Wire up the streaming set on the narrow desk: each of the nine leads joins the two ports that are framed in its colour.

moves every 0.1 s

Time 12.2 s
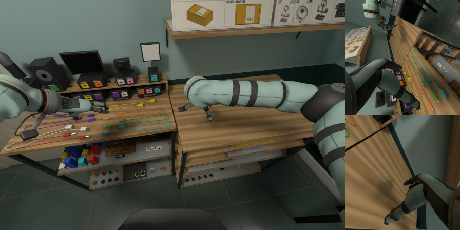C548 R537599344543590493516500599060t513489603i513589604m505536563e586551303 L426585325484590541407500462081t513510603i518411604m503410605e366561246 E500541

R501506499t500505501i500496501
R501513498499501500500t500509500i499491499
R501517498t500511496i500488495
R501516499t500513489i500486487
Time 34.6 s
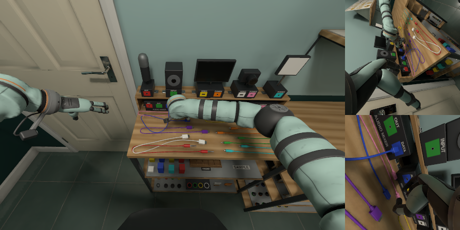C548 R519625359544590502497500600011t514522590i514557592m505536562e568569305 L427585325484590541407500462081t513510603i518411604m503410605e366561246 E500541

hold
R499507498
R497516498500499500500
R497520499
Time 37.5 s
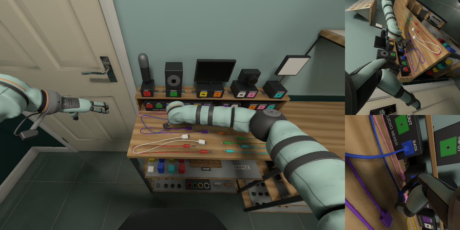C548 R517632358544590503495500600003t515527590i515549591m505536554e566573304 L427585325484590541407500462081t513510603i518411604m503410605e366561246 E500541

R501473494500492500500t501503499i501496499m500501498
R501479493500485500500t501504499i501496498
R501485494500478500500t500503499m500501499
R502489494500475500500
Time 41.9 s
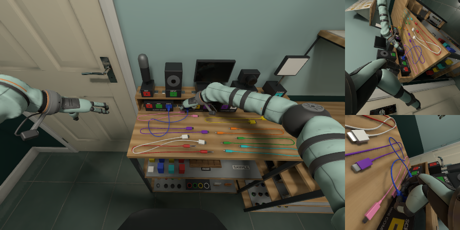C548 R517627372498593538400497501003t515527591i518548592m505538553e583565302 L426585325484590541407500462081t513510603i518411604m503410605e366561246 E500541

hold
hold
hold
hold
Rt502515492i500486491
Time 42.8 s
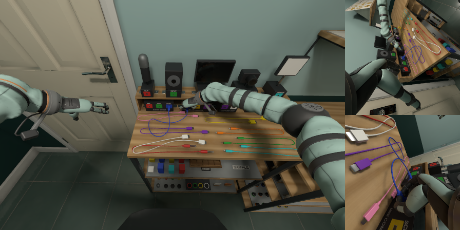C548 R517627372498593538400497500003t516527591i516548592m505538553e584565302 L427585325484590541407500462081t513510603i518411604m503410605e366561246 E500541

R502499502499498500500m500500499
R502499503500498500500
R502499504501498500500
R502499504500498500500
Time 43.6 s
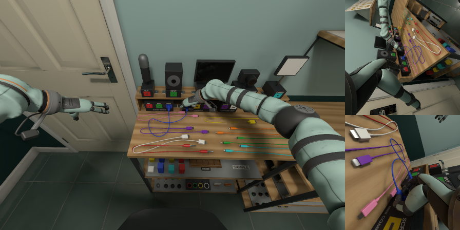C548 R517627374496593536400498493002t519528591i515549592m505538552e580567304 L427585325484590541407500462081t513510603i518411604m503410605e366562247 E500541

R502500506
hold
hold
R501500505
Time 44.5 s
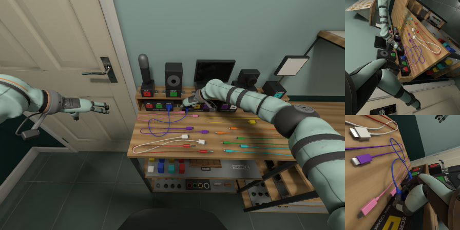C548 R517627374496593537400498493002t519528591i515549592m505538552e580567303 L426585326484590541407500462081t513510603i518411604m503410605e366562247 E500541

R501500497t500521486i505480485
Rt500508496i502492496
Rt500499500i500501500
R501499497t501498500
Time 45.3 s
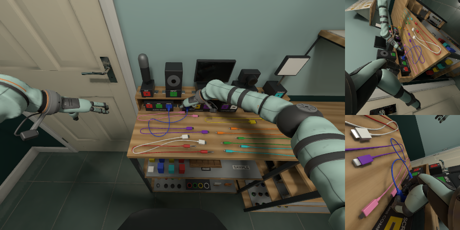C548 R517627373496593536400498494009t519524590i515554592m505538553e581566302 L427585325484590541407500462081t513510603i518411604m503410605e366561246 E500541

Rt497497500i500505499m500498506
R501498499500499500500t497499500m500499506
R501497497i500499500m500500505
R500491490t498501500i500499500
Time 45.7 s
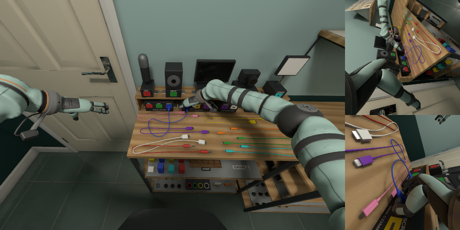C548 R517627372495593536400498493012t516522590i514557592m505536560e581566302 L427585325484590541407500462081t513510603i518411604m503410605e366561246 E500541

R501484481
R502474472m500500501
R502466466500501500500t500498500i500502500
R501464462500507500500t500498500m500500501e524455491
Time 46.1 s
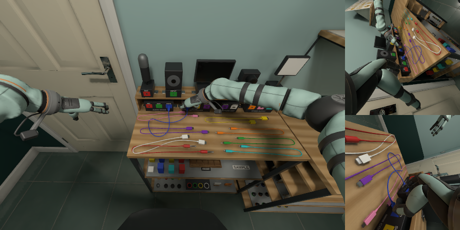C548 R517615360497593537400498495012t514522591i514557592m505536562e592556300 L426585325484590541407500462081t513510603i518411604m503410605e366561246 E500541

R500465461500514499500e517444491
R499468462500519499500
R499472463499522499500
R499473463499524499500
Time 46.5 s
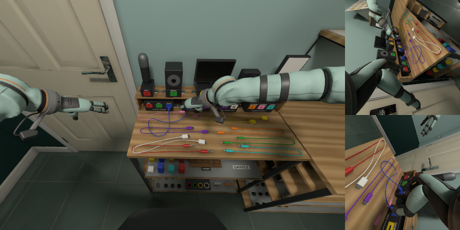C548 R518602344509593537403500525014t514521591i514558592m505536562e598534295 L427585325484590541407500462081t513510603i518411604m503410605e366561246 E500541

R500473464500525499500
R505474469501524500500
R510478474501521500500
R515485482500517499500
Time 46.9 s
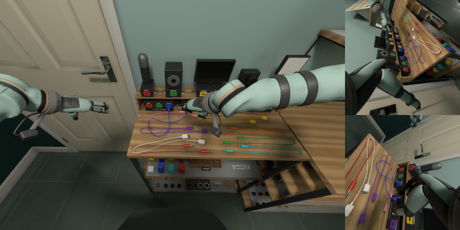C548 R521592332521592533416499555014t514521591i514558592m505536562e600528292 L426585325484590541407500462081t513510603i518411604m503410605e366561246 E500541

R519493491500514499500
R518497497500511499500
R514499500500508499500
R508500500500505500500
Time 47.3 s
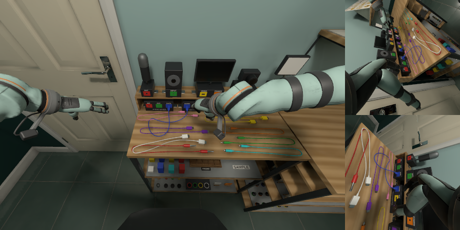C548 R527591331527591530425500567014t514521591i514558592m505536562e602526289 L426585325484590541407500462081t513510603i518411604m503410605e366561246 E500541

hold
R501499499
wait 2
R501499499499501500500
R504500500498507499500
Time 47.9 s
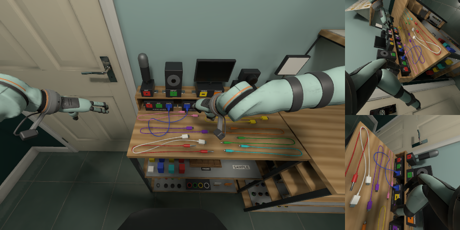C548 R528592331527592529427500568014t514521591i514558592m505536562e603526289 L426585325484590541407500462081t513510603i518411604m503410605e366561246 E500541

R507502502498514499500e495509508
R510503503498521499500e494517510
R513503503498527498500e490520513
R514501501499530498500e490523513
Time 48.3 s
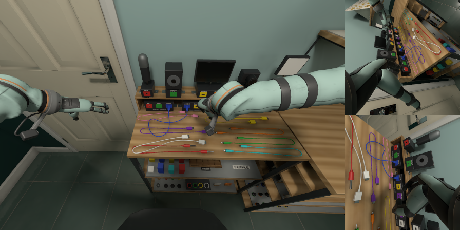C548 R532593332536592516450504587014t514521591i514558592m505536562e600532293 L426585325484590541407500462081t513510603i518411604m503410605e366561246 E500541

R513499501501529497500e489525513
R512496500503526497500e489524511
R510496500503522497500e491524509
R507495501504516498500e491521507
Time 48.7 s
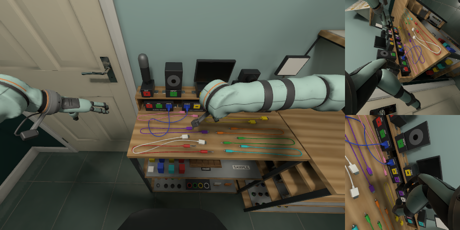C548 R537593332542591502487503599014t514521591i514558592m505536562e596542298 L427585325484590541407500462081t513510603i518411604m503410605e366561246 E500541

R504496501503510498500e494516505
R503497500502505499500e495509503
hold
hold
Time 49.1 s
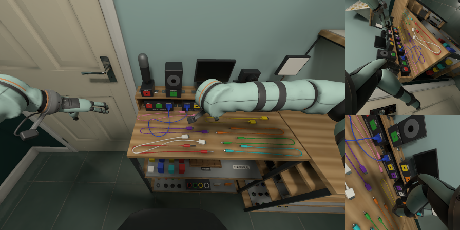C548 R538592333544590501497500600014t514521591i514558592m505536562e594546299 L426585325484590541407500462081t513510603i518411604m503410605e366561246 E500541

hold
hold
R501509502
R501521505
R501532508500501500500
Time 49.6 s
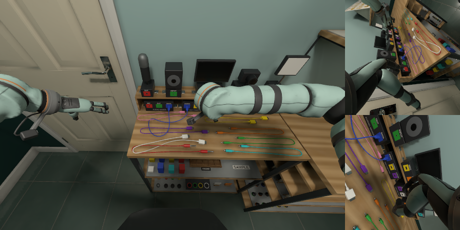C548 R539595334544590501497500600014t514521591i514558592m505536562e594550299 L427585325484590541407500462081t513510603i518411604m503410605e366561246 E500541

R501540510
R500542510
R500540509
R501534507
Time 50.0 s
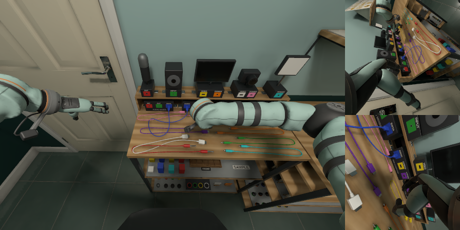C548 R538614339544590500498501600014t514521591i514558592m505536562e592563299 L426585325484590541407500462081t513510603i518411604m503410605e366561246 E500541

R501528506
R501521504
R501514503
R500507501
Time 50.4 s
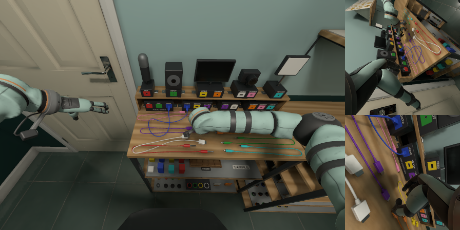C548 R538625341544590500498500600014t514521591i514558592m505536562e591569298 L426585325484590541407500462081t513510603i518411604m503410605e366561246 E500541

hold
hold
hold
hold
R500508498
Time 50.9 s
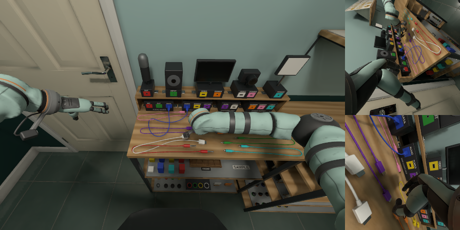C548 R538625342544590501498500600014t514521591i514558592m505536562e591570298 L426585325484590541407500462081t513510603i518411604m503410605e366561246 E500541

R498517498
R498520499501499501500
R499519499
R500514499
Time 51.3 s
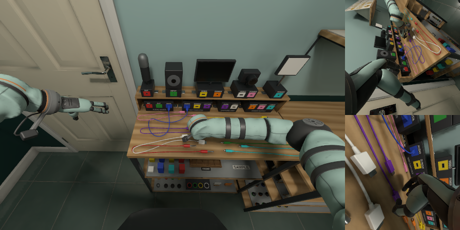C548 R537634341543590502497500600014t514521591i514558592m505536562e589575297 L427585325484590541407500462081t513510603i518411604m503410605e366561246 E500541

R501510498
R500504498
R500500499
Rt500503500i500497500
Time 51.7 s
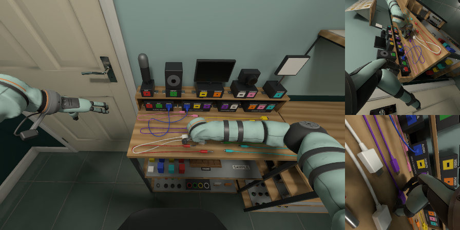C548 R537637341543590502497499600014t514521590i514558591m505536562e589577296 L426585325484590541407500462081t513510603i518411604m503410605e366561246 E500541

Rt500505500i500495500
hold
Ri501495500
Ri501496500
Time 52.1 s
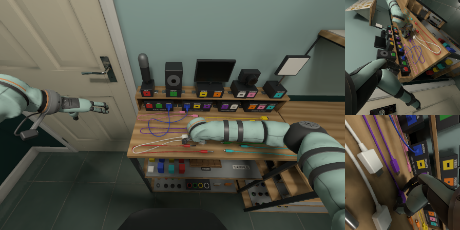C548 R537637341543590502497499600007t514525590i515554591m505536562e589577296 L427585325484590541407500462081t513510603i518411604m503410605e366561246 E500541

Ri501496500
Rt501502500i500498501
Rt501499500i500499500
Rt500502499i500497499m500500498
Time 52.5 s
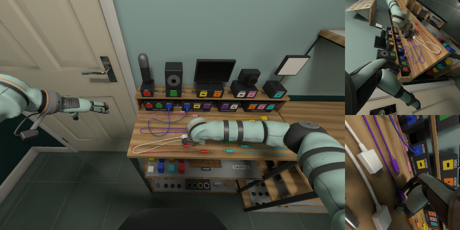C548 R537637341543590502497499600006t514526591i515552591m505536562e589577296 L427585325484590541407500462081t513510603i518411604m503410605e366561246 E500541

Rt501504497i501495497m500500497
hold
Rt501506498i501494498m500500497
Rm500500497
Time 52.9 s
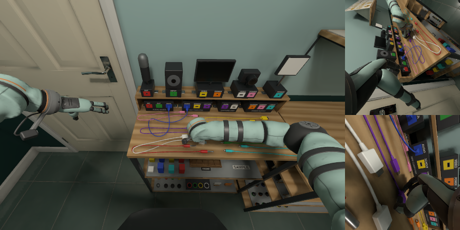C548 R537637341543590502497499600005t515526590i515551590m506536559e589577296 L426585325484590541407500462081t513510603i518411604m503410605e366561246 E500541

hold
Rm500500497
R501498499t500507497i501493497
R501490499t501509496i502492496m500500497
R502480500t500507497i501493497
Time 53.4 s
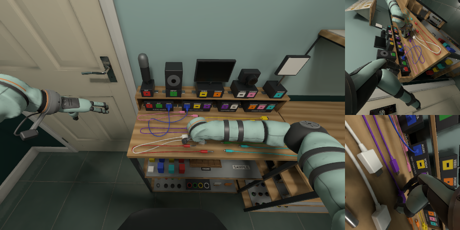C548 R537635341543590502497500600005t514526590i515551591m506537555e589576296 L426585325484590541407500462081t513510603i518411604m503410605e366561246 E500541

R503476504500496500500t501504498i501495498
R504477508500491500500t500503499i500496499m500501499
R504484507500484500500m500501499
R505491505500477500500
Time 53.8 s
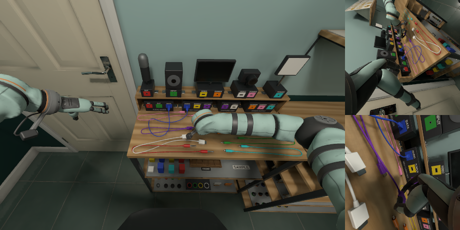C548 R538627344543590508483500599005t514526590i515551591m506537553e594570296 L427585325484590541407500462081t513510603i518411604m503410605e366561246 E500541

R505494505500474500500
R505494505500474500500t501504499i501496498
R505495505500474500500t501505498i501495497e520484489
R505496506500473501500t501506498i501494497
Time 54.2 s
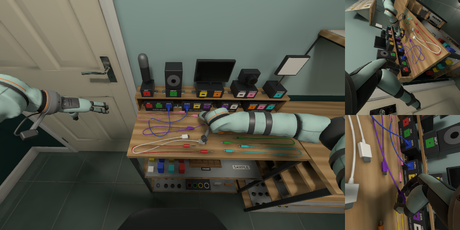C548 R540625347537590523447500585005t515526590i515550591m506537553e603564291 L426585325484590541407500462081t513510603i518411604m503410605e366561246 E500541

R505496506500474501500t500507497i501493496
R505497506500474500500t500508497
R505497507500473500500t501509496i502492495
R505497507500473501500
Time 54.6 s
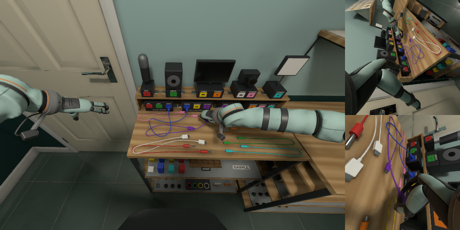C548 R541624351525590536418500557005t514526590i515550591m506537553e609558288 L426585325484590541407500462081t513510603i518411604m503410605e366561246 E500541

R505498506499474501500t501511496i502490495
R504498506499474501500
R504497506500477500500
R504496507501482500500
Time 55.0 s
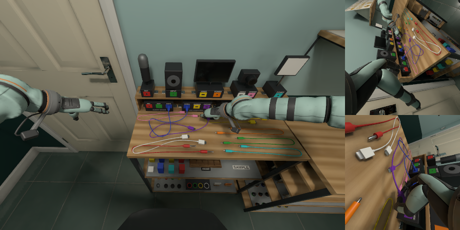C548 R543624354510590542403500523005t515526591i516551592m506537553e607546290 L426585325484590541407500462081t513510603i518411604m503410605e366561246 E500541

R503497508501484500500t501509496
R503500510500485500500
R505502514500488501500
R504507518t501510495
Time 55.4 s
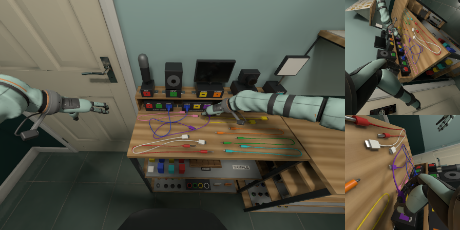C548 R544624359502590543400500504005t515526591i515551592m506537553e607554290 L426585325484590541407500462081t513510603i518411604m503410605e366561246 E500541

R501510518
R499507514
R499502509
Rt500508497i501492496
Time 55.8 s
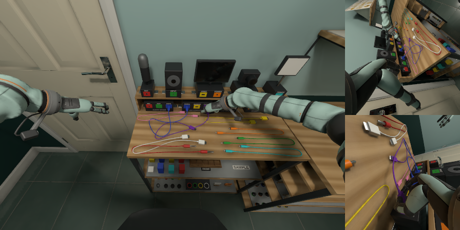C548 R544628367500590543400499501005t515526591i515551592m506537553e603561292 L426585325484590541407500462081t513510603i518411604m503410605e366561246 E500541

Rt500505498i500494497
Rt500504498i501495497
hold
hold
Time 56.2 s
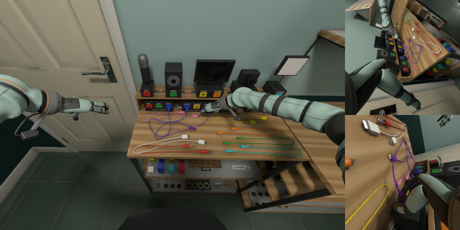C548 R544628367500590543400499501005t514526591i515550591m506537553e603561292 L426585325484590541407500462081t513510603i518411604m503410605e366561246 E500541

hold
hold
hold
hold
R500498502500500501500t501505498
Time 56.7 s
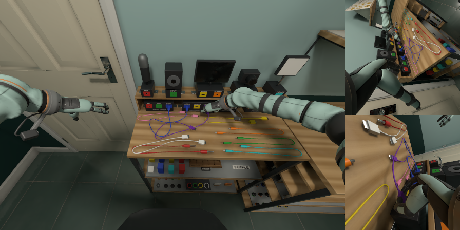C548 R544628367500590543400500501005t514526590i516550591m506537553e603561292 L426585325484590541407500462081t513510603i518411604m503410605e366561246 E500541

R500497504500501502500t501506498i501494497
R501498504
R500498503
R500498503
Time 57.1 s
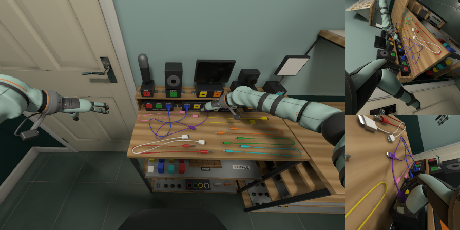C548 R544628369499590543400498502005t515526590i516550591m506537553e602562293 L426585325484590541407500462081t513510603i518411604m503410605e366561246 E500541

R500498503
R500498503
R501498503
hold
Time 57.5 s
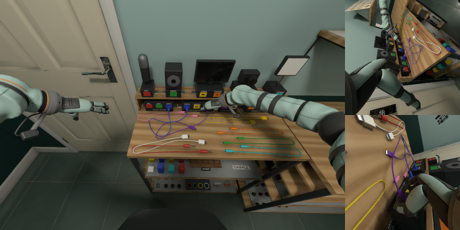C548 R544627371499590543400498502005t515526590i516550591m506537553e601563294 L426585325484590541407500462081t513510603i518411604m503410605e366561246 E500541

Rt500508497i501493496
Rt500509497i501491496
Rt500510496i501490495
Rt500511495i501489494
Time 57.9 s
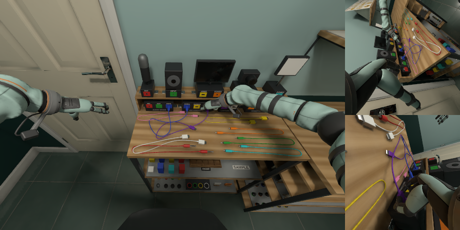C548 R544627371499590543400498502005t515526591i515550591m506537553e601563294 L426585325484590541407500462081t513510603i518411604m503410605e366561246 E500541

Rt500513494i502488493
hold
hold
hold
Rt501519489i504482488
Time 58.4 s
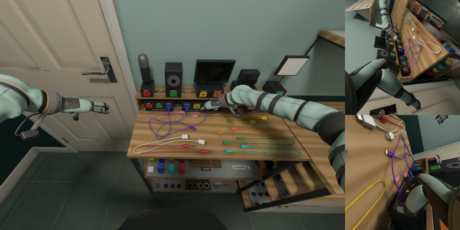C548 R544627371499590543400498502005t515526591i515550591m506537553e601563294 L426585325484590541407500462081t513510603i518411604m503410605e366561246 E500541

R500499501t502526483i505477482
Ri506477481
R501498501t503526482i506476481
R501498502
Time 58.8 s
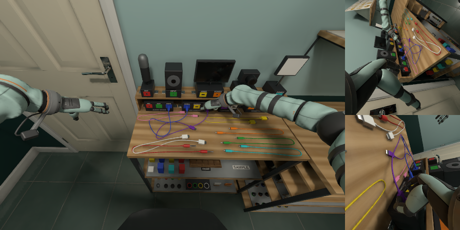C548 R544627371499590543400498502005t516526591i515550591m506537553e600563294 L426585325484590541407500462081t513510603i518411604m503410605e366561247 E500541

R501499504
R501499505501499501500
R501499505501497501500
R501499505500497500500
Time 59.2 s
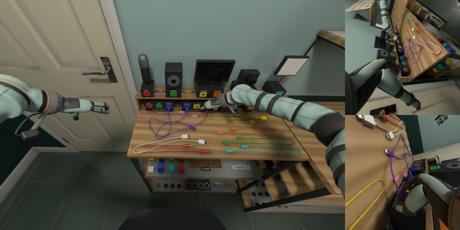C548 R544627372497590544400497500004t518527591i515550591m506537553e600564295 L426585325484590541407500462081t513510603i518411604m503410605e366562247 E500541

R502499506500497500500
R502499507500497500500
R501500506500497500500
R501498506500497500500
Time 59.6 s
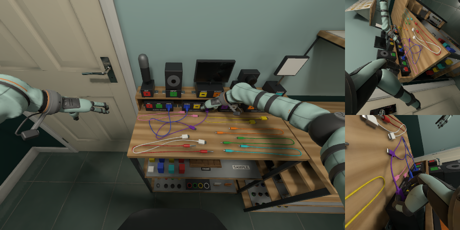C548 R544628373496590543400498495004t519527591i515550591m506537553e598566295 L426585325484590541407500462081t513510603i518411604m503410605e366562247 E500541

R501499506500497500500
R501499505500498500500
R501499505
hold
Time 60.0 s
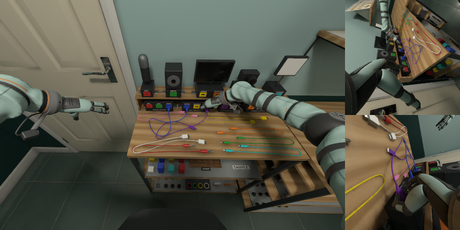C548 R544627375494590543400498491004t520527591i515550591m506537553e596567297 L426585326484590541407500462081t513510603i518411604m503410605e366562247 E500541

hold
hold
hold
hold
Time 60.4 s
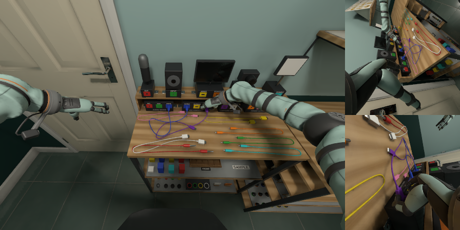C548 R544628375494590543400498491004t520527591i515550591m506537553e596567297 L426585326484590541407500462081t513510603i518411604m503410605e366562248 E500541

R501498503
R501499501t499521487i504481487
R501499501t499508497i501493497
Rt500499500i500501500
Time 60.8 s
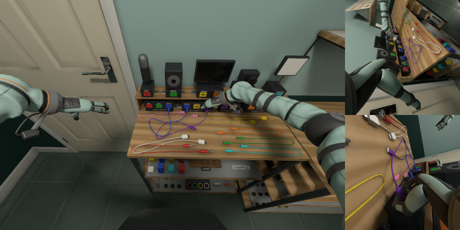C548 R544627374494590543400498491004t520527591i515550592m506537553e596566296 L426585325484590541407500462081t513510603i518411604m503410605e366562247 E500541

Rt500498500
Rt500497500i500502500
Rt500497500i500502500
Rt499495500i499505500m500500501
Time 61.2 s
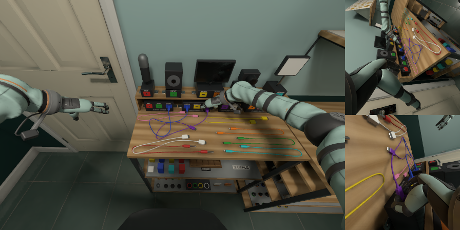C548 R544628374494590543400498491008t520524591i515552592m506537553e596566295 L426585325484590541407500462081t513510603i518411604m503410605e366561246 E500541

Rt497497500m500499505
Rt496499500m500499506
Rt496501500i500501500m500499506
Rm500500505
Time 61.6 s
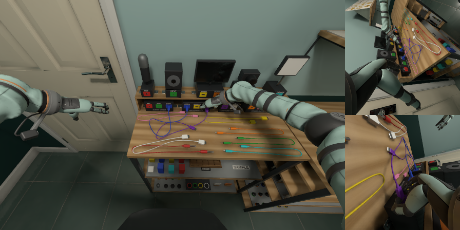C548 R544627374494590543400498491012t517522591i514557592m506536558e596566295 L426585325484590541407500462081t513510603i518411604m503410605e366561246 E500541

hold
Rt499500500
hold
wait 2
R500499495500501500500e502496500
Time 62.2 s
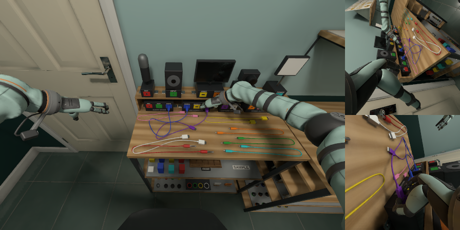C548 R544627374494590543400498491011t515522591i514557592m506536562e596566295 L426585325484590541407500462081t513510603i518411604m503410605e366561246 E500541

R499499491500503499500
R498499488500505499500
R499499487501505499500t500503500i500497500
R499500488501504499500t500505500i501495500
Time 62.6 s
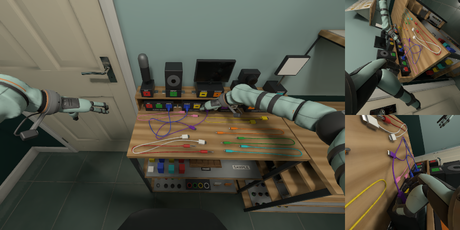C548 R544628370498590544400499498011t515523591i514556592m506536562e601562293 L426585325484590541407500462081t513510603i518411604m503410605e366561246 E500541

R499500490500503500500i501495500
Ri501495500
Ri500495500
Rt500501500i500495500
